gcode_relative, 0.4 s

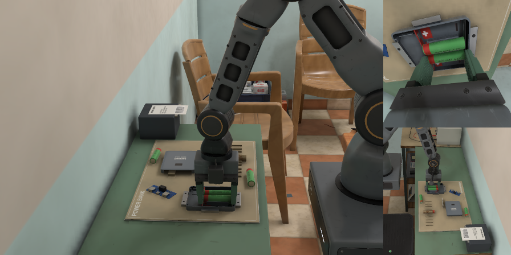R 388 -61 31, 0 0 -100, -100 0 0, 64. Base. Camera 332 907 620, 10 -91 -40, -99 -10 -4

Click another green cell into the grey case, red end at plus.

G91 G1 X0.1 Y0.0 Z0.0 A0.0 B0.3 C0.0 S78.7
